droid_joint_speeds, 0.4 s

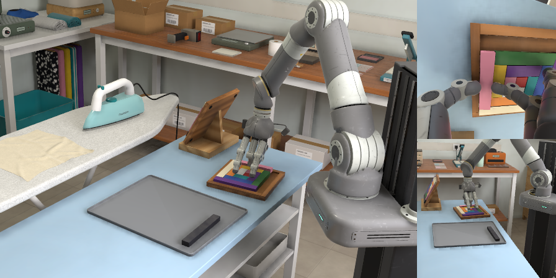R joints 80 33 8 109 -11 50 -147, 224 -464 814, 7 12 -99, 52 84 14, 17, tips 0 -22 158, 30 111 168, 0 18 160, -30 111 167. Torso joints 686. Base. Camera 654 1381 1698, -13 -91 -39, -99 12 5

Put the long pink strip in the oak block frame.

[0.00, 0.02, 0.00, -0.01, 0.00, -0.01, 0.00, 0.98, 0.000, 0.000, 0.000, 0.000, 0.000, 0.000, 0.000, 0.000, 0.000, 0.000, 0.000, 0.000, 0.000, 0.000, 0.000, 0.000]
